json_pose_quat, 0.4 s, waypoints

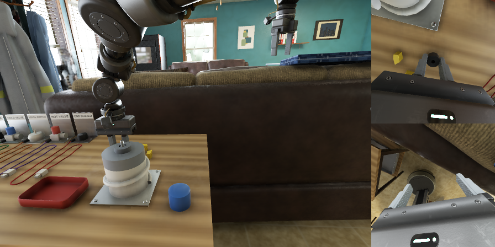R 487 -335 316, 0 0 -100, 0 -100 0, 110. L 665 331 29, 0 0 -100, 71 71 0, 29. Camera 105 500 311, 74 -59 -33, -64 -77 -5
{"right": {"position": [0.487, -0.335, 0.316], "rotation": [0.000, 1.000, 0.000, 0.000], "gripper": 0.110}, "left": {"position": [0.665, 0.331, 0.029], "rotation": [0.001, -0.381, -0.924, 0.001], "gripper": 0.029}}

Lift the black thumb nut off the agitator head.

{"left": {"position": [0.665, 0.331, 0.016], "rotation": [0.000, -0.378, -0.926, 0.001], "gripper": 0.046}}
